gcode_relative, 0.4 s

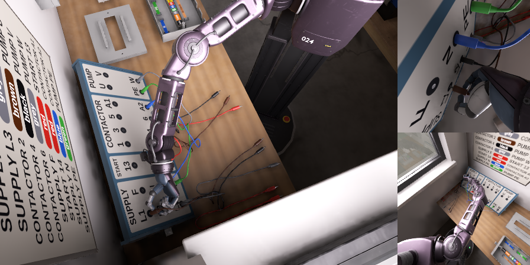R 740 -296 177, 99 -12 1, 10 82 -56, 7, tips 15 25 90, 15 53 92, 5 36 62, -8 33 55, -18 33 50. Base. Camera 750 -201 958, -33 -7 -94, -32 95 4

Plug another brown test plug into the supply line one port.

G91 G1 X0.0 Y0.0 Z0.0 A0.0 B0.0 C0.0 S1.2
M100 (thumb) -1.0 4.2 -0.1
M100 (index) 0.3 -5.4 -0.1
